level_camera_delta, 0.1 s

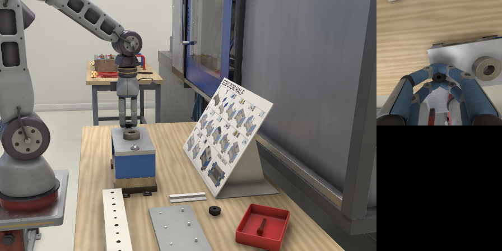R -182 356 1246, 0 100 0, 11 0 -99, 0, tips 19 -6 145, 18 3 145, -18 7 145, -18 -5 145. Base. Camera 1353, 1 28 96, 100 -2 0

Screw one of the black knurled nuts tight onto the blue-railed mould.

R499499501500536500500t499506496i500489494m500487494r500511494 B500500500
